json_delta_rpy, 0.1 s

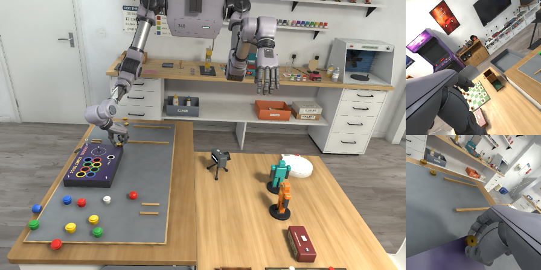R 391 -346 951, 0 0 -100, -67 74 0, 17, tips 14 31 124, 22 63 125, 5 62 124, -11 41 62, -27 38 56. L 590 256 1363, 0 0 -100, -100 0 0, 96, tips 15 12 123, 26 -105 124, 5 -106 125, -16 -106 122, -40 -102 103. Base. Camera 1650 3 1723, -87 5 -48, 1 100 7

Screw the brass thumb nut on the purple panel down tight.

{"right": {"position": {"x": -0.3, "y": 0.5, "z": -0.2}, "rotation": {"roll": 0.3, "pitch": 0.0, "yaw": -10.7}, "grip": 0.02, "thumb": {"thumb_x": 0.2, "thumb_y": -2.5, "thumb_z": 1.5}, "index": {"index_x": 0.0, "index_y": 1.0, "index_z": 1.0}, "little": {"little_x": 0.0, "little_y": 0.0, "little_z": -1.6}}}
